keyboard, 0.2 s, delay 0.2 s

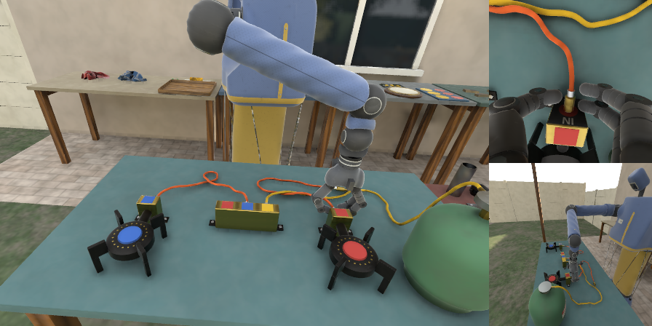R 312 535 611, 0 100 0, 100 0 3, 26, tips 0 -25 159, 15 23 160, -15 24 160. Base. Camera 575, 2 51 86, 100 -4 0

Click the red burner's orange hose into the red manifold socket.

> d2 r18 w3 q1 z4 thumb 0 -1 0 index 0 2 0 middle 0 3 0
